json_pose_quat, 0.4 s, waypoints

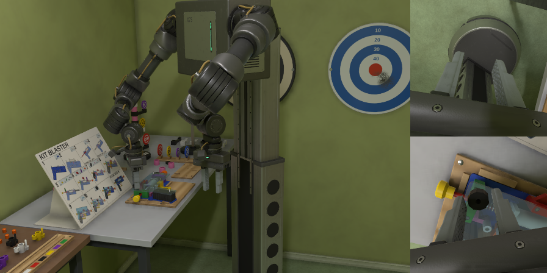R 319 -211 68, 0 0 -100, -23 -97 0, 33. L 249 250 181, 0 0 -100, 42 -91 0, 37. Base. Camera 992 1447 716, -50 -83 -25, -85 52 -3
{"right": {"position": [0.319, -0.211, 0.068], "rotation": [0.001, -0.993, 0.116, 0.002], "gripper": 0.033}, "left": {"position": [0.249, 0.250, 0.181], "rotation": [0.002, -0.976, -0.216, 0.002], "gripper": 0.037}, "base": [0.000, 0.000, 0.000]}

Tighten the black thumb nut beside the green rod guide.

{"right": {"position": [0.320, -0.211, 0.068], "rotation": [0.000, -0.952, -0.307, 0.003]}}
